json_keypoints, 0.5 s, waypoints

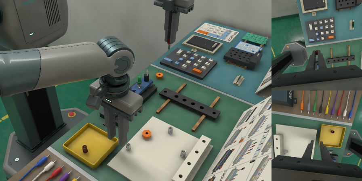R 593 -191 61, -1 0 -100, -100 4 1, 29. L 520 236 149, -1 0 -100, 100 -5 -1, 10. Base. Camera 904 -568 622, -43 65 -63, 83 56 0
{"right": {"points": [594.8, -190.9, 181.0, 617.7, -192.2, 60.7, 569.2, -190.2, 61.3]}, "left": {"points": [520.5, 236.3, 269.1, 535.1, 235.7, 149.1, 504.8, 237.2, 149.2]}, "base": [0.0, 0.0, 0.000]}

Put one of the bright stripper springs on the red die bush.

{"right": {"points": [616.1, -174.1, 169.4, 639.9, -175.2, 49.3, 591.4, -173.1, 49.5]}, "left": {"points": [520.1, 236.3, 269.7, 529.5, 236.0, 149.6, 509.5, 237.0, 149.7]}, "base": [-0.2, 0.0, 0.000]}
